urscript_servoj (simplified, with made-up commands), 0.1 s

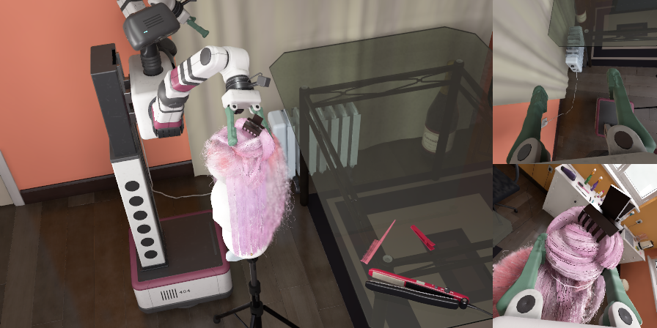R joints -3 143 33 -91 84 10, 264 -678 592, 0 -86 -52, -91 -22 36, 82. L joints 58 135 136 -56 86 63, 242 274 390, 61 23 -76, 31 -95 -5, 100. Torso joints 648. Camera 102 -1739 1480, 10 74 -67, 98 -19 -6
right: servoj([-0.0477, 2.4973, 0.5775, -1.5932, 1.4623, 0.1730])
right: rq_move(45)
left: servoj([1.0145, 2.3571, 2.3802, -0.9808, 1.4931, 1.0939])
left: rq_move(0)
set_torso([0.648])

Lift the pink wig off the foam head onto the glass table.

right: servoj([-0.0462, 2.4982, 0.5773, -1.5928, 1.4648, 0.1725])
right: rq_move(68)
left: servoj([1.0168, 2.3528, 2.3805, -0.9823, 1.4973, 1.0959])
